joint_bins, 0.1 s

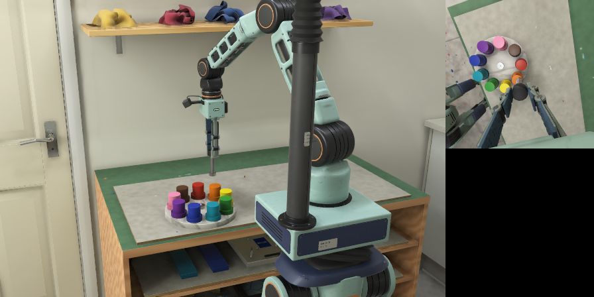R joints -17 27 0 99 -1 54 -72, 505 142 1061, 0 -1 -100, 100 -2 0, 36. Torso joints 439. Base. Camera -1020 667 1607, 89 -33 -32, -35 -94 0

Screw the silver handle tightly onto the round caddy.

123 125 132 139 125 119 126 47 128 128 128 128
